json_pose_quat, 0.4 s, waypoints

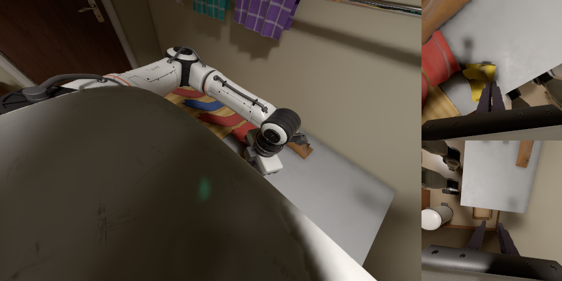R 452 -284 1032, 14 0 -99, 99 -1 14, 34. L 364 129 813, 4 8 -100, -43 -90 -8, 4. Base. Head 50 55. Camera 116 55 1298, 37 44 -82, 77 -64 0
{"right": {"position": [0.452, -0.284, 1.032], "rotation": [0.048, 0.710, 0.701, 0.049], "gripper": 0.034}, "left": {"position": [0.364, 0.129, 0.813], "rotation": [0.041, -0.974, 0.221, -0.010], "gripper": 0.004}, "base": [0.000, 0.000, 0.000], "head": [0.872, 0.961]}

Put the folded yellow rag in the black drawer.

{"left": {"position": [0.385, 0.172, 0.903], "rotation": [-0.003, -0.981, 0.195, 0.004], "gripper": 0.007}, "head": [0.870, 0.961]}
